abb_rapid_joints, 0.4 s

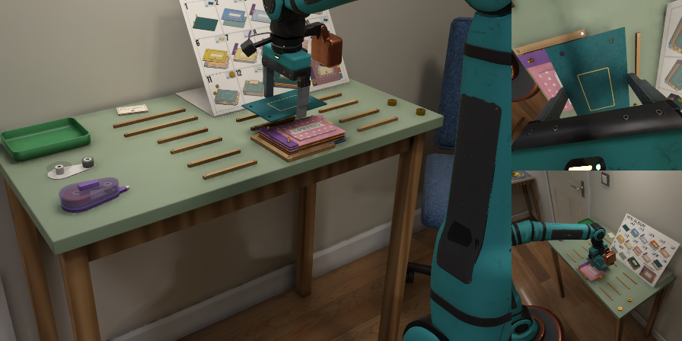R joints 21 -2 112 -2 66 84, 592 -214 869, 6 -6 -100, 96 -25 8, 109. Camera -173 749 1340, 59 -67 -46, -75 -66 0
MoveAbsJ [21.3,-2.4,112.1,-1.8,65.6,84.1], vmax, fine, tool0;
g_MoveTo 108.6;

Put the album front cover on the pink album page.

MoveAbsJ [21.6,-8.0,118.9,-3.4,64.5,84.4], vmax, fine, tool0;
g_MoveTo 98.0;
